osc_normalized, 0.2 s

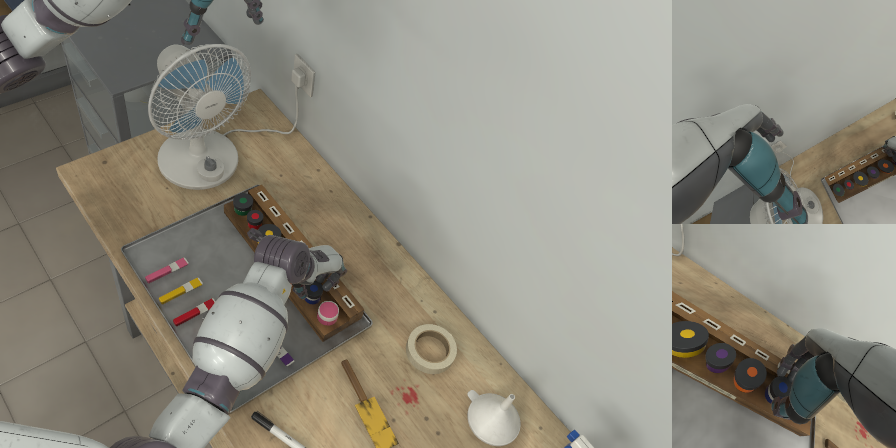R 847 -233 84, -1 0 -100, 100 -1 -1, 36, tips 22 29 153, 34 85 154, 9 85 154. L 817 92 580, 0 0 -100, -100 0 0, 119, tips 21 14 152, 30 -130 154, 6 -130 154. Base. Camera 283 -814 1371, 44 43 -79, 79 -60 12

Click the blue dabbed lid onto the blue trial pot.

[0.004, 0.001, -0.029, 0.000, 0.000, 0.000, 0.65, 0.000, 0.000, 0.000, 0.000, 0.000, 0.000, 0.000, 0.000, 0.000, 0.000, 0.000, 0.000, 0.000, 0.000, 0.000, -1.00, 0.000, 0.000, 0.000, 0.000, 0.000, 0.000, 0.000, 0.000, 0.000, 0.000, 0.000, 0.000]
